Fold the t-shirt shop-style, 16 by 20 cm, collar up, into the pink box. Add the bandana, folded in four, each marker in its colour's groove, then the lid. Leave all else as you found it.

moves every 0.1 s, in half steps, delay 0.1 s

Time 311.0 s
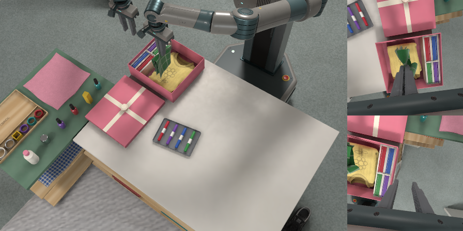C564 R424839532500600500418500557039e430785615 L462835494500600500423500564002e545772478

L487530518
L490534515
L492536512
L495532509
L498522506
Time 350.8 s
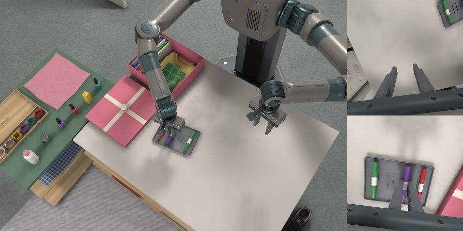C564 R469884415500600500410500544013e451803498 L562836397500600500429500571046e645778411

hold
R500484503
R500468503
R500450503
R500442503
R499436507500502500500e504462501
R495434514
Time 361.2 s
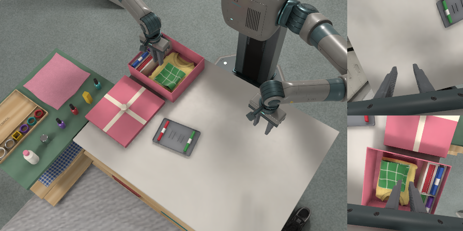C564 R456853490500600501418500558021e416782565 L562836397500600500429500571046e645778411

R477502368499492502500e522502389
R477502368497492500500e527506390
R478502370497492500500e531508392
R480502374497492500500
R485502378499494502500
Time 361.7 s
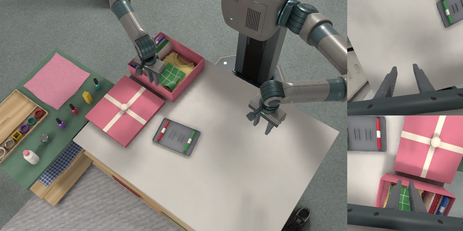C564 R451854463501600501415500553021e422783542 L562836397500600500429500571046e645778411

R489502384499494502500
R496504393497494503500
R502506401496492502500
R511508409
R520514416499494502500
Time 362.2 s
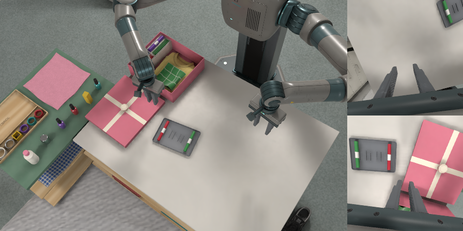C564 R451856440501600501413500549021e431786523 L562836397500600500429500571046e645778411

R527530420499494502500
R532546421499494502500
R533562428497494500500
R530570438e548542436
R523572456497496500500e536542452
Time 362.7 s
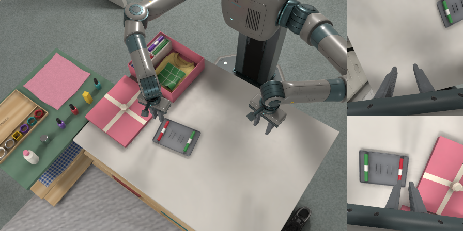C564 R458866424501600501411500546021e442793507 L562836397500600500429500571046e645778411

R515568473499496502500
R509564487
R504560495
R500556500
R500548503
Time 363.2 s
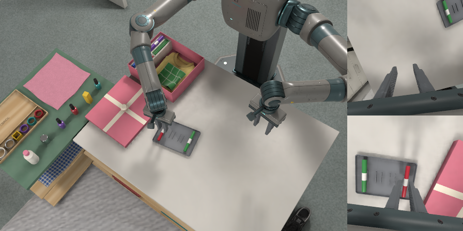C564 R460879420500600501410500544021e445800503 L562836397500600500429500571046e645778411

R500532503
hold
hold
hold
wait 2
R499498504
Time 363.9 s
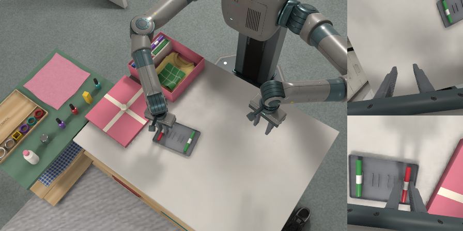C564 R460884420500600500410500544021e445802503 L562836397500600500429500571046e645778411

hold
hold
R499498504500500500488
hold
hold
hold
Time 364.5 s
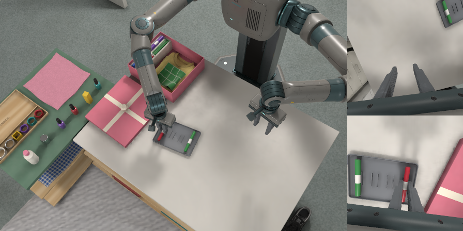C564 R459883420500600500410500544013e445802503 L562836397500600500429500571046e645778411

hold
hold
hold
hold
R500486503
R500472503
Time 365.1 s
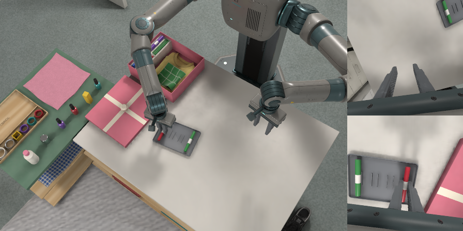C564 R459883420500600501410500544013e445802503 L562836397500600500429500571046e645778411

R500458503
R500452503
R499448504
R496444507500502500500
R494438516
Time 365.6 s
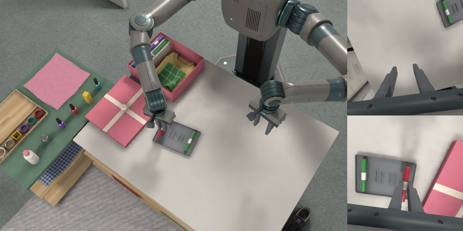C564 R459874420500600500410500544013e445797504 L562836397500600500429500571046e645778411

R490434526500504500500
R486430541500506500500
R481430552500506500500
R476434564500506500500
R472442571501506498500
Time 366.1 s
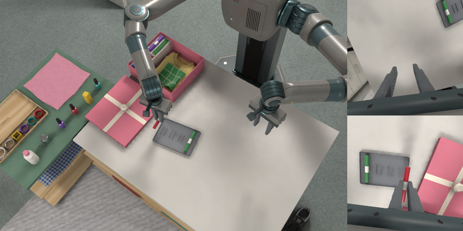C564 R456860428499600500412499547013e439789512 L562836397500600500429500571046e645778411

R474454575501506498500
R475468577501506498500e461476566
R480480581501506498500
R482486585501506498500
R485490593501508498500
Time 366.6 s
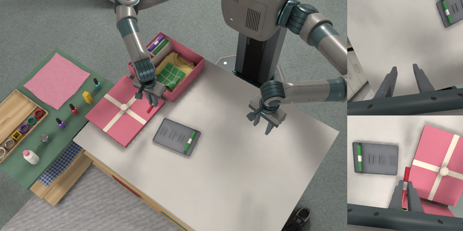C564 R451854444500600500414500551013e430784526 L562836397500600500429500571046e645778411

R485492599500508500500
R489492604500508500500
R490494608501508498500
R492494610501508498500
R492494610501508498500e471498591
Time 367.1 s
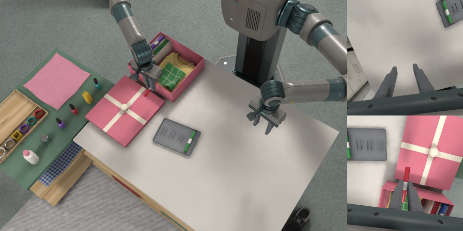C564 R448853464500600499417500556013e421783546 L562836397500600500429500571046e645778411

R493496608e475496592
R490496606503506500500
R490496600503506500500
R488496593501508498500
R487496584501508498500
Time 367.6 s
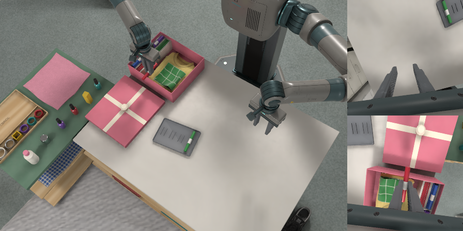C564 R446852485500600500420500560013e416782565 L562836397500600500429500571046e645778411

R485496578
R483498568502506501500
R483500559502506501500
R481508549
R480518544
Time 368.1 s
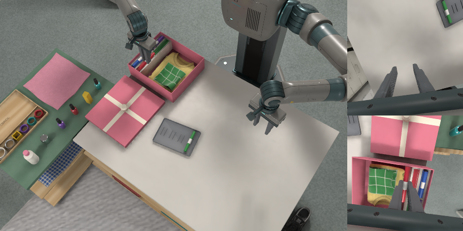C564 R442852499500600500423500564013e414785579 L562836397500600500429500571046e645778411

R481532537
R485540532e496520531
R486542528
R489536522
R492524515
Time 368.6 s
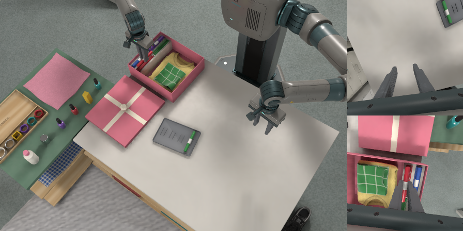C564 R438860505500600500423500564013e413789586 L562836397500600500429500571046e645778411

hold
hold
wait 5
R503498500
hold
hold
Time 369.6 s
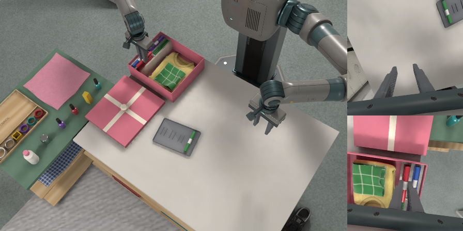C564 R438861506500600500423500564013e413790587 L562836397500600500429500571046e645778411

hold
R502502501
R502504501
R502508501
R502510501
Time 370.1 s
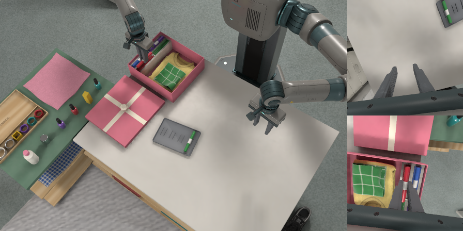C564 R438862506500600500423499564013e413791587 L562836397500600500429500571046e645778411

R502512501
R500514503
R500514503
R500514503
R502512501
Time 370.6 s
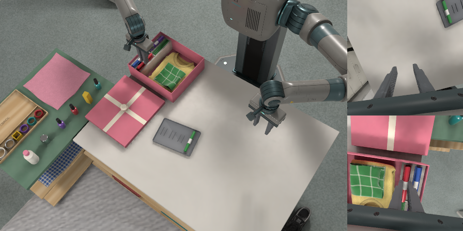C564 R438865506500600500423500564013e413792587 L562836397500600500429500571046e645778411

R502508501
R502504501
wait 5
R502500501
R502502501
hold
R502502501498500499510
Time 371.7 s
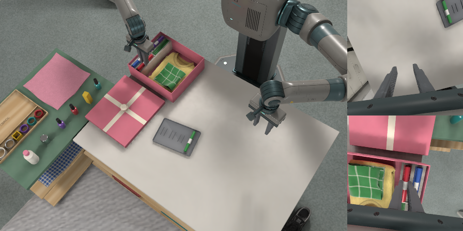C564 R438867506500600500423500564013e413793587 L562835397500600500429500571046e645778411

R502502501498500499505
hold
R500502500500500500500
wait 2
R500500500
R502492501
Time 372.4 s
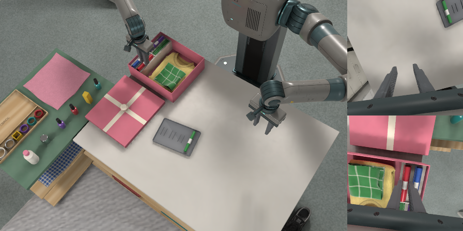C564 R438867506500600500423500564018e413793587 L562836397500600500429500571046e645778411

R502480501
R503464500
R503456500
R503464500
hold
